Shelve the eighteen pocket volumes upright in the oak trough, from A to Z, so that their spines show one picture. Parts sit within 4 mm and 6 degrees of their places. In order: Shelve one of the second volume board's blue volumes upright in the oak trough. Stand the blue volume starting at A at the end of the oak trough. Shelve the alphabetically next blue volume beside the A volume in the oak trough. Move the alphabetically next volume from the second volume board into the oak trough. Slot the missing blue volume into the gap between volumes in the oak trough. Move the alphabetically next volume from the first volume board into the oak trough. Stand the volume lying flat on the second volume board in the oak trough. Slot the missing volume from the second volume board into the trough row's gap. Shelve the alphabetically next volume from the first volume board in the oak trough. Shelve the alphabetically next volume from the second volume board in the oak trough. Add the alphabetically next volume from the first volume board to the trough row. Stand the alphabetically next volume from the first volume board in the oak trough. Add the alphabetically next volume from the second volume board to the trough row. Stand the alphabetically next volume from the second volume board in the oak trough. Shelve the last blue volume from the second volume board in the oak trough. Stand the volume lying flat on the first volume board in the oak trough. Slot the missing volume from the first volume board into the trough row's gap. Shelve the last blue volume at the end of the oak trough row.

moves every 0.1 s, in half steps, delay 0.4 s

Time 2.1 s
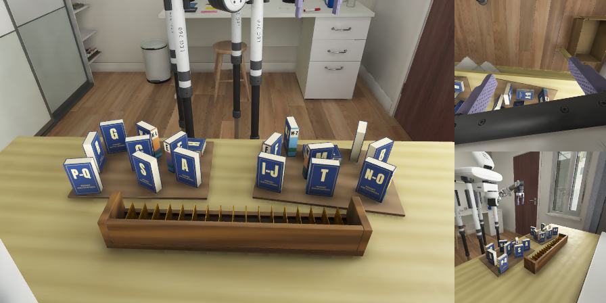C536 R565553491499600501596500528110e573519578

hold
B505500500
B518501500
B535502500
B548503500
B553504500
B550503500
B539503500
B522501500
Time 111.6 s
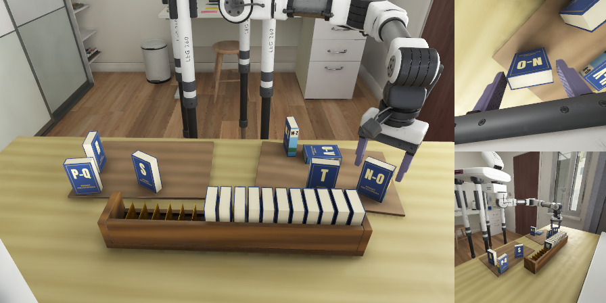C536 R580610380500600501423500564076e593546470

hold
hold
hold
R500488500
R500472500
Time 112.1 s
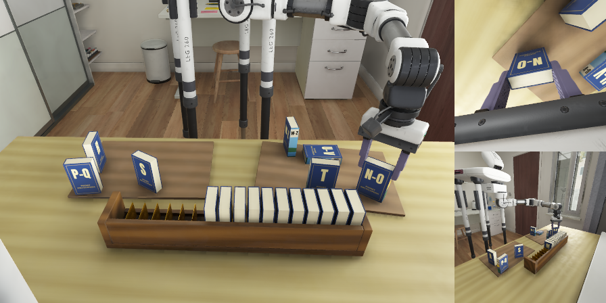C536 R580610380500600500424500565060e593546470

R494434500500496500500
R483400496500488500500
R458378488500472500500
R432380482500456500500
R404398476501438502500
R385422472501424502500
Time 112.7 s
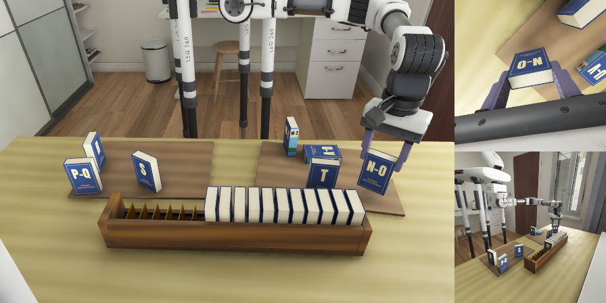C536 R579601380500600500422500563060e593543470

R369456466501416502500
R365482465500410500500
R362498464500408500500
R362500464500408500500
R362498464500408500500
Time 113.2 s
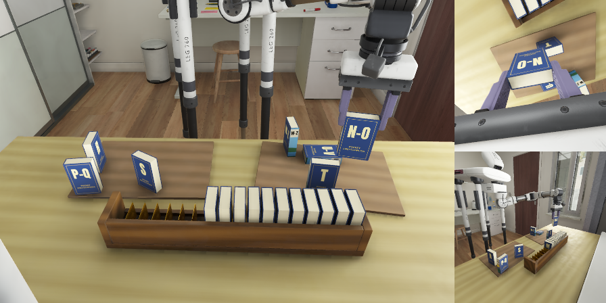C536 R558576375500600501402500519060e587528462

R365498465500408500500
R367500466500410500500
R369502466500412500500e417492436
R380504470500420500500e421498444
R395510471500428500500e426502453
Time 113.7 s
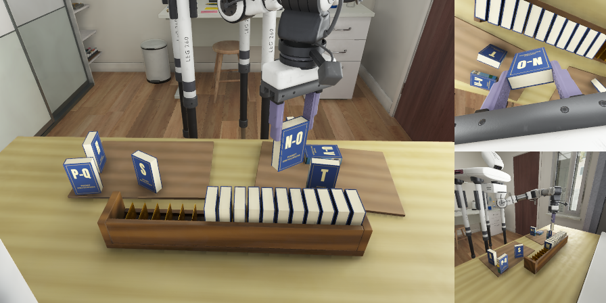C536 R524575366501600501417501444060e573522444

R413518477497440500500
R429524481499452498500
R451524486500466500500
R469522492500478500500
R483516496498488501500
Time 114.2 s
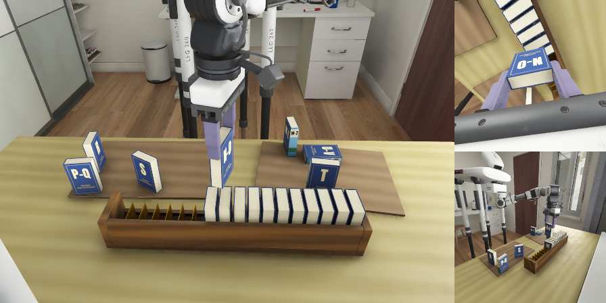C536 R494576358501600502472502404060e552520429

R492508499
R497502500500498500500
R500500500
hold
hold
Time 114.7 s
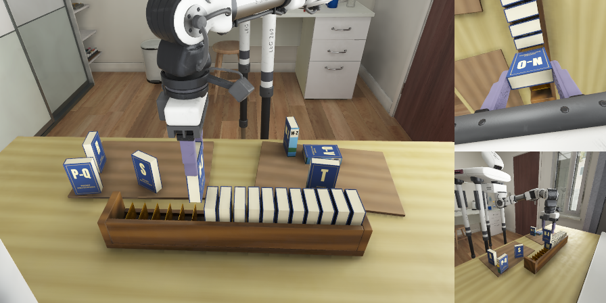C536 R484582356500600501495501400060e543522424

R500518500
R501540502500502500500
R503560500
R502566499
R500566497
R499562496
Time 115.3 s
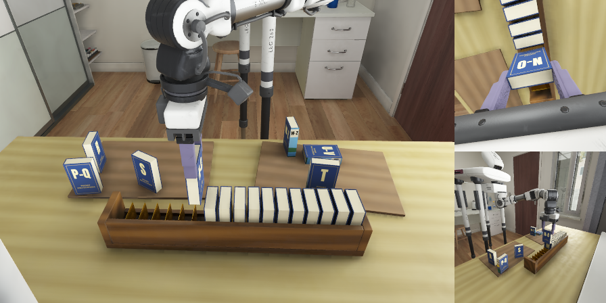C536 R484584356501600501495501400060e543522424

R500556497
R500550500
R500538500
R498528501
R500514500
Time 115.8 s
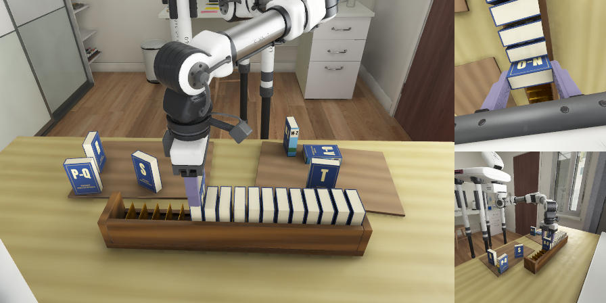C536 R484600355501600502495502400060e544530422

hold
hold
R500502500500500500516
hold
hold
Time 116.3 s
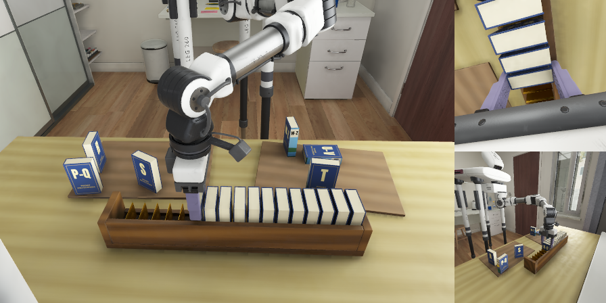C536 R484607356501600501495502400060e544534421

hold
hold
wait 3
R500482500
R497464503500502500500
R481444508500512500500
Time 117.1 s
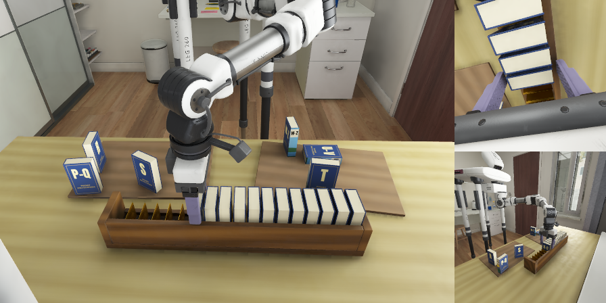C536 R484608356501600502495502400076e544534421

R457440521500526500500
R419456537500546500500
R389482552500564500500
R367498560500576500500
R363500561500580500500
R361502562500582500500
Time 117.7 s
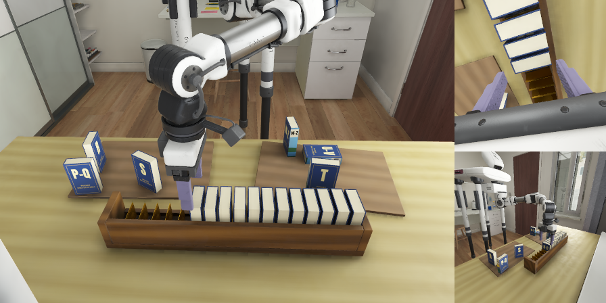C536 R480598357501600501486501401076e543529422

R363506564501582502500
R363510564501580502500
R366516561500576500500
R383518554500568500500
R407518542500554500500
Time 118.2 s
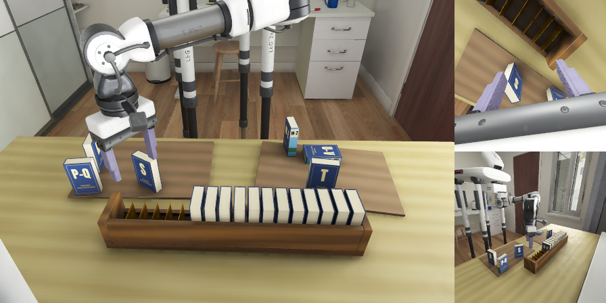C536 R449596372501600501430501428076e527529417

R443512525501534502500
R469506513500518503500
R490502503
hold
R500500500500500500500
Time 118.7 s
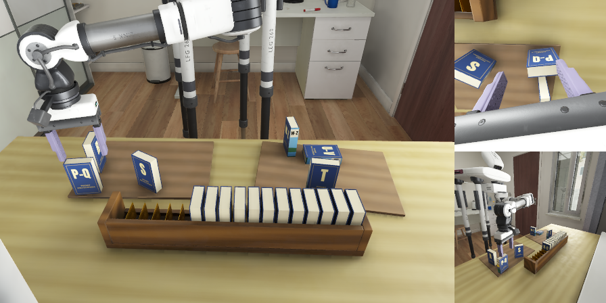C536 R419600386502600501402502482076e504533415

hold
hold
R500522500
R500542500
R500550500499500498500
R500538500
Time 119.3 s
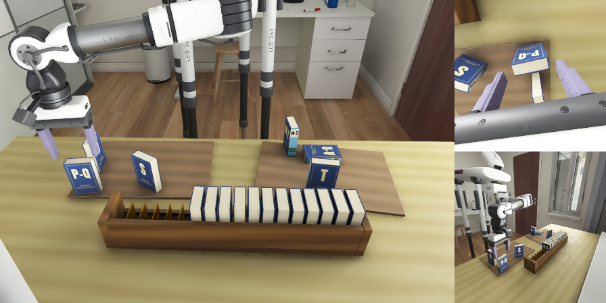C536 R415600388501600501400501491076e501534415

R500522500
hold
hold
hold
R500500500500500500480
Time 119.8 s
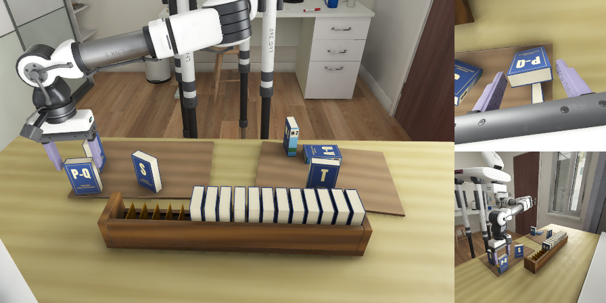C536 R415609388501600500400501491076e500538415

hold
hold
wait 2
R500500500500500500493
hold
hold
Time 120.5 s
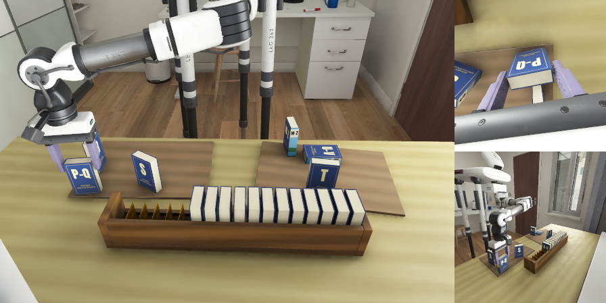C536 R415610388501600500400501491060e500538415

R507488496500506500500
R521472490500516500500
R546438477500534500500
R571410466500554500500
R587394458500566500500
R596396453502574499500
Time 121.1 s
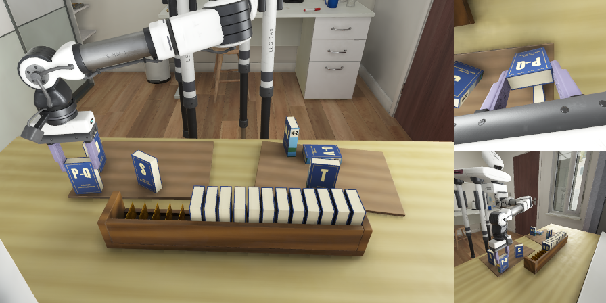C536 R416608387502600500400502493060e500538415

R604408449502580499500
R613424444502588499500
R618454442500592500500
R618480442500594500500
R613500444500588500500
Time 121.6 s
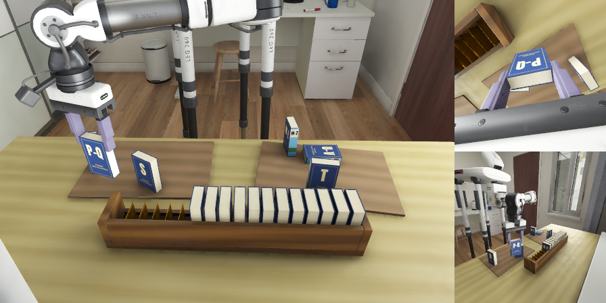C536 R435586378501600500410501543060e515528416

R602506450502580499500
R583510459500568500500
R565514466500554500500
R547516476500538500500
R533514483499526498500
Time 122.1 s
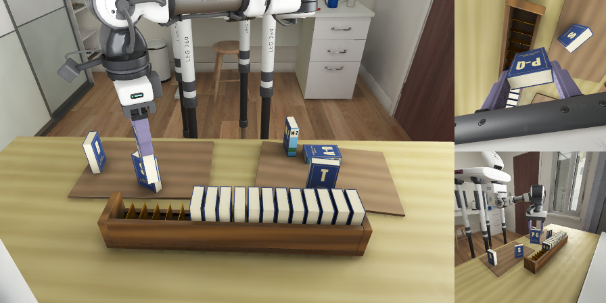C536 R463578363500600500466500594060e533526419

R516510491499516498500
R507506496
R502502499500502500500
hold
hold
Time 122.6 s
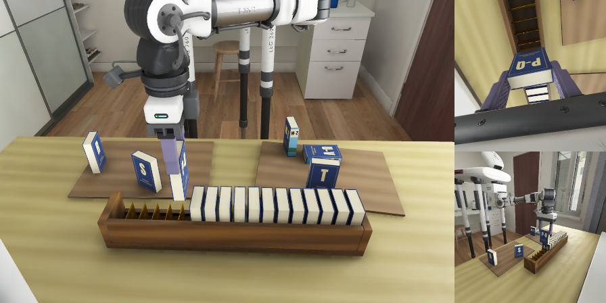C536 R477581356500600500503500600060e540530421

R498518501
R498538501500500503500
R498560501
R500566500
R502566499
R500562497
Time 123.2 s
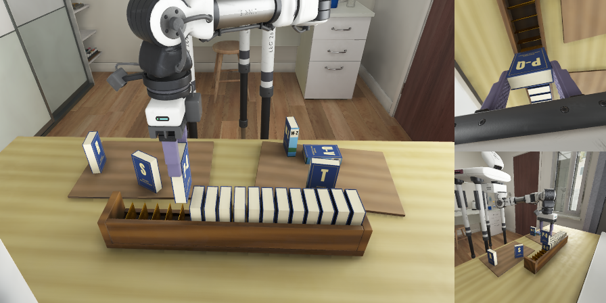C536 R477583356500600500504500600060e541531421

R500556497
R499548498
R500538500
R500528500
R498514501
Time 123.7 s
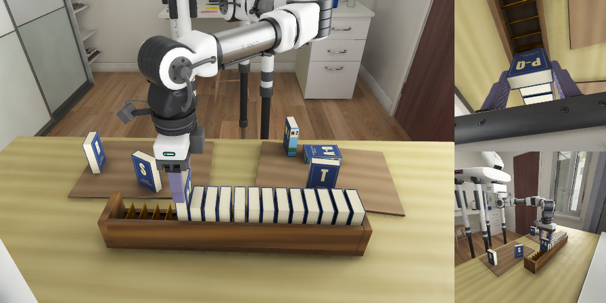C536 R477599356499600500504500600060e542539420

hold
R500500500
hold
hold
R500500500500500500516
